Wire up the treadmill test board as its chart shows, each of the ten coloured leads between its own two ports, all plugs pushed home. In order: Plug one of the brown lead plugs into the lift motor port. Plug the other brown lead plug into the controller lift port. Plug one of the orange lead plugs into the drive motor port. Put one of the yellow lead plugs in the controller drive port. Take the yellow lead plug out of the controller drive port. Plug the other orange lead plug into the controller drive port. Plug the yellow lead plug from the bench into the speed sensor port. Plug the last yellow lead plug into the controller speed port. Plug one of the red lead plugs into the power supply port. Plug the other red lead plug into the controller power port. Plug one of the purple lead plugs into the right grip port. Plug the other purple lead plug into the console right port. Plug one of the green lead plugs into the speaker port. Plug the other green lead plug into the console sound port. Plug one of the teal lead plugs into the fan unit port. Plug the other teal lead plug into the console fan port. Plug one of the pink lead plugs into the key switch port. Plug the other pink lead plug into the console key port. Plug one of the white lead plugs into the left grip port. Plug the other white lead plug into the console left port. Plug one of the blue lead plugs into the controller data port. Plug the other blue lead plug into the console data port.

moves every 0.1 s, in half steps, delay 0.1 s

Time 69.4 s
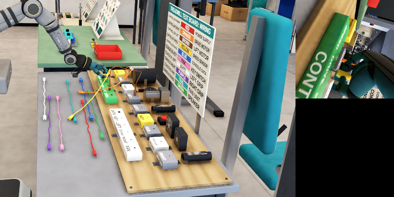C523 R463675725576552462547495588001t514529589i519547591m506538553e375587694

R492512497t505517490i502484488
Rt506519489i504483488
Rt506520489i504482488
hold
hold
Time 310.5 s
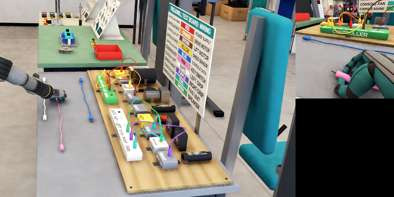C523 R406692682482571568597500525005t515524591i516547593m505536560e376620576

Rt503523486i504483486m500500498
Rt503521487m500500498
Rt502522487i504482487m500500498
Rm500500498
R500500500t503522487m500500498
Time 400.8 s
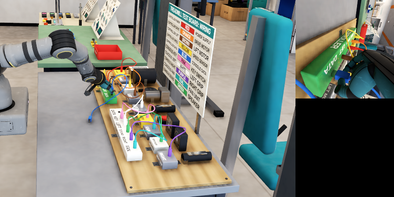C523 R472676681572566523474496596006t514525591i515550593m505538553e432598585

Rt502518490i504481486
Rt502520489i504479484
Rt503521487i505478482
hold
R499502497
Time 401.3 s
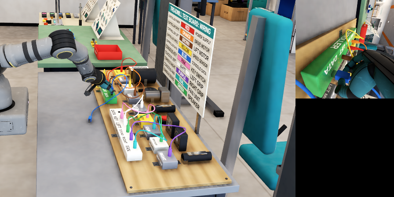C523 R472676681572566523474495596006t513525591i515549593m505538553e432598585

R499506497
R499510497
R499518497
R499524497
R499524497
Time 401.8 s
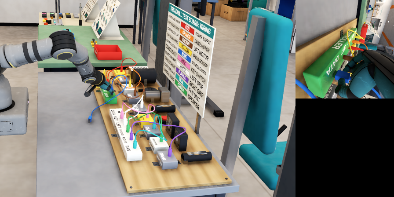C523 R472677681572566523474495596006t513525591i515550593m505538553e432598585

R500524496
R500520496
R502514497
R502506497
R501500498
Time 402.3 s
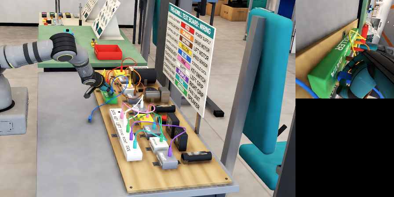C523 R471679681572566523474495596006t511526591i515550593m505538552e432600585

R501496498
hold
Rt506518490i505480485
Rt505515492i504482488
Rt504512494i503485490m500500499
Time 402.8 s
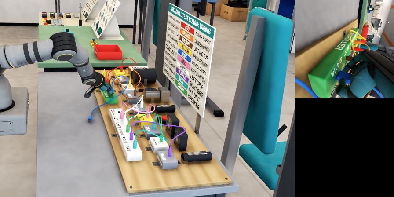C523 R471679681572566523474496596006t512526591i515550593m505538553e432600585

Rt504510494i503486491
Rt504513493i504484490
R500502500t503510495i502487492
R498508499t503512494i503486491m500500501
R498514499t503515492i503484489
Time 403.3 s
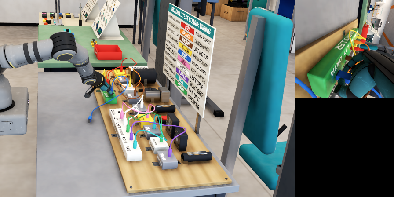C523 R472679681572566523474496596006t514525591i518549593m505538552e432599585

R498520496t503517491i501482487
R499520497t505519489i504480485
Rt505521488i505479484
R501512498t505522487i505478483
R501504498
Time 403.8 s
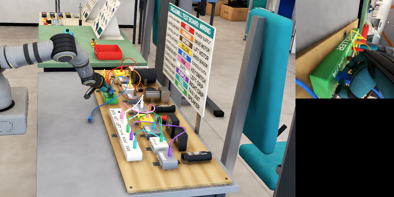C523 R471680681572565523474495596006t512525591i515550593m505538552e433601585

R501500498
hold
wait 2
R501498498t503514493i503485491
R501496498t500503499i500497499
Rt500499500i500501500
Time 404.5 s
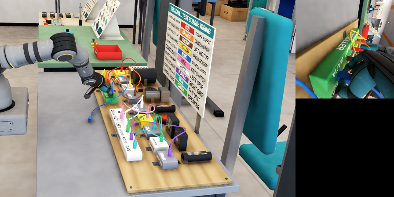C523 R471680681572566523473496596006t513525591i515550593m505538553e432600585

R501496498t500498500i500502500
R495492497t500497500i500502500
R487486494t500497500i500502500
R472478492t499493501i499509499m500499503e493476489
R458470488t500497499i499507498m500499506e490466486
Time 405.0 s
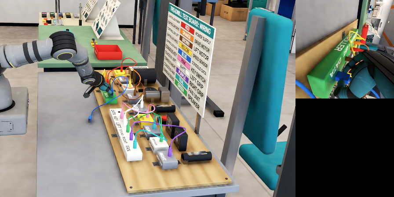C523 R471679681572566523474496596011t513522591i515552593m505538553e432599585

R446460485t501500499m500498506e484454485
R443450481m500499506e477442483
R450428474m500500504e466424476
R461404468e451408469
R478382460t501500500e433396460
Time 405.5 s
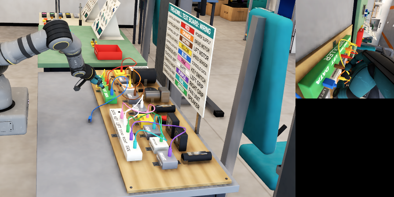C523 R460668677572566523474496596015t513520591i514559591m505536561e428589581

R493374458m500500501e422398458
R503390462e429418462
R508418472e444444472
R508452484
hold
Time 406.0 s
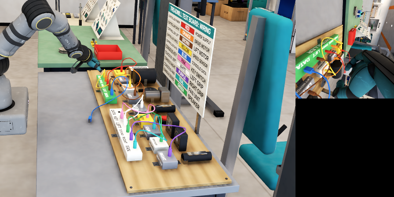C523 R459646670572566523473496596015t514520591i514559591m505536562e415570573

hold
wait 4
R502500497
hold
hold
hold
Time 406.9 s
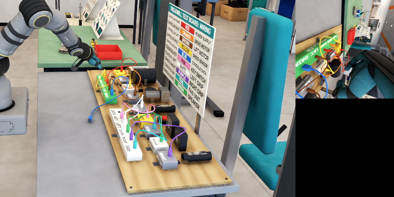C523 R459644669572566523474496596015t514520591i514559591m505536562e413569572

hold
B502504500
B506516499
B512531499
R502502508 B516542498
B517544498
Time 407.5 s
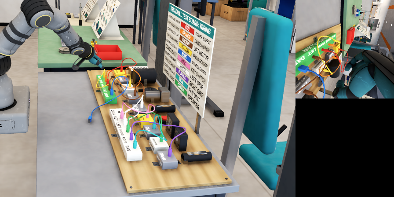C523 R460644674572566523474495596015t514520591i514559591m505536562e414569578

B514538499
B508523499
hold
hold
hold
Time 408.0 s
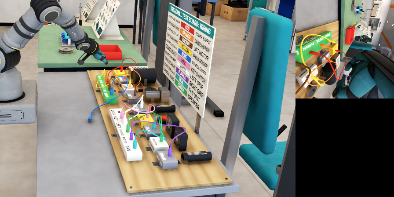C523 R463645692572566522474496597015t514520591i514559591m505536562e415569594

hold
hold
hold
hold
R498498492495496504500t500501500i500499500
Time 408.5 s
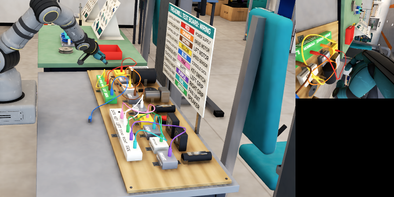C523 R463644691572566522474496597015t514520591i514559591m505536562e415569594

R499498483487492509500t500504499i500496499m500500499
R497498467473484516500t500502500i500499500m500501500
R493498455462478523500t500504499i500496499m500500499
R490494444452472531500t500499500i500501500m500500501
R489492434444470536500
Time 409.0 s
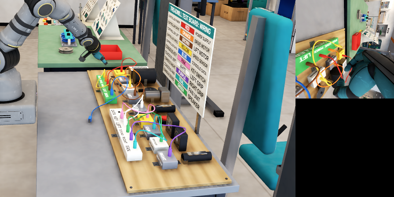C523 R462645687565573519467505594012t514523590i514557591m505537562e410564596

R490492430439472540500i500502501
R489494424434474541500
R489498420433476543500
R488504417433474543500
R489512413435472544500
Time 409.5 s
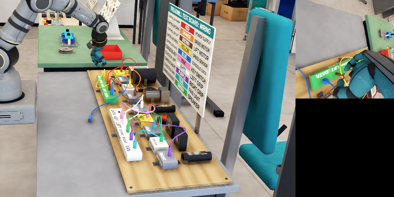C523 R458644672541591495444530577013t514521590i514558592m505537563e406562604

R485522410438470546500
R485538410443466549500
R487554416450462554500
R488574429455458557500
R490590441459456557500
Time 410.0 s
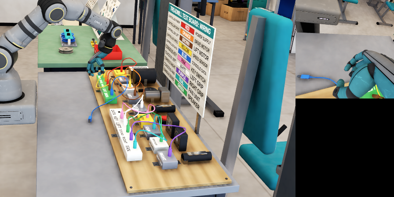C523 R454651651513590459416532543013t514521590i514558592m505537563e418571610

R491602454459456554500
R493606462459458550500
R493602470463462540500
R494594472466468531500
R495576478477478518500
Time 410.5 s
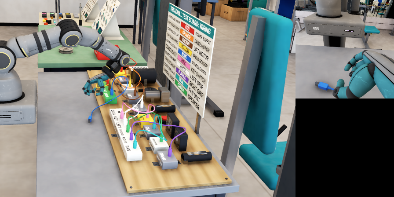C523 R453671642498577436401506510013t514521590i514558592m505537563e430596622

R496556483485488509500
R497532489493494503500
hold
hold
hold
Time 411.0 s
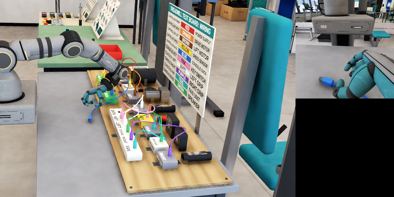C523 R452680639499571429400500502013t514521590i514558592m505537563e431608627

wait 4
R498498499
hold
hold
hold
R499506490
R499516478
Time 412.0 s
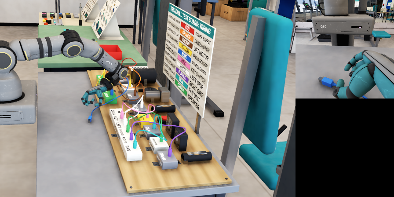C523 R452680639499571430400500502013t514521590i514558592m505537563e431608627

R498530461500502500500
R497540448
R498546447
R498544454
R500534467
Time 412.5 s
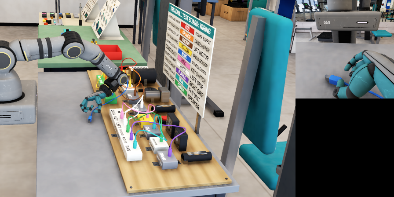C523 R451686632498571429400500503013t514521590i514558592m505537563e433609623

R498524480t500502500i500497500
R499516490t500505500i500495500
R500512496i500495500
Ri500495500
Rt500501500i500495500
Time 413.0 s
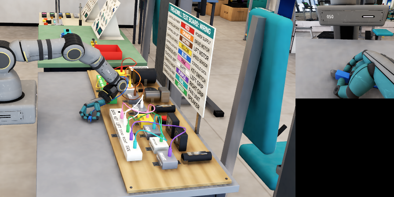C523 R451691628498571430400500503008t514525590i515554592m505537560e434610622

Rt500496500i501495500
Ri501495500
Rt501503499i501496498m500500499
Rt501514495i502489493m500500498
Rt503522489i504484487m500500497
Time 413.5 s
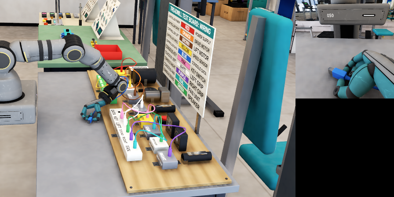C523 R451692627498571430400500503007t514522590i516548592m505537563e434611622

Rt503522488i504483487
Rt503523487i504481486m500500497
R499496497t503523486
R499490497i505480485m500500497
R501478498t503523485i505479484
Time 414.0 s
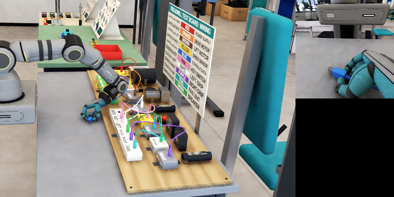C523 R451692627498571429400500503003t515527591i515548592m505537559e434611622

R500464500
R500452500t503524484m500500497
R498452499
R499460497
R501476498t503524484i505478483m500500498
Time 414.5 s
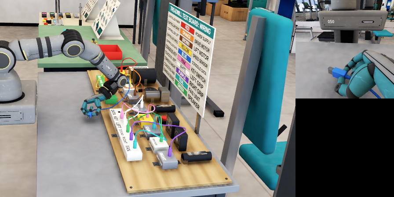C523 R451685627498571430400500503003t515527591i515548593m505538555e433605621

hold
R500496500
hold
hold
hold
R500512500507502500500
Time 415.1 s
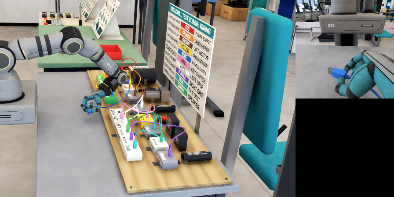C523 R451682627498571429400500503003t515527591i515548593m505538553e433603620

R499524502513502501500
R498540503516500501500
R498546503514500500500t502519489i504482487m500500499
R499542502510500499500t500507497i501493497m500500499
R500530500t500499500i500501500m500500501
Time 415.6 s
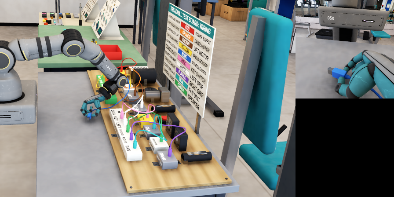C523 R451689628498576435400500503003t515527591i515548593m505538553e434605619

R498518499t500498500m500500501
Rt501498500i500502500
Rt501498500i500502500
R500498500t500495499i499507499m500500501
R502488508497498501500t499493500i499509498m500499504
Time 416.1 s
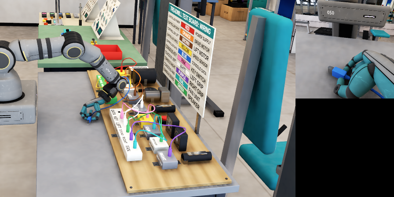C523 R451692628498577437400500503007t515524591i515550593m505538554e434607619

R501474517496498500500t499496500i499507499m500500505
R500456533490496501500t499500500m500500505
R499444542487496499500m500500505
R501446543486496500500
R502456534488498500500
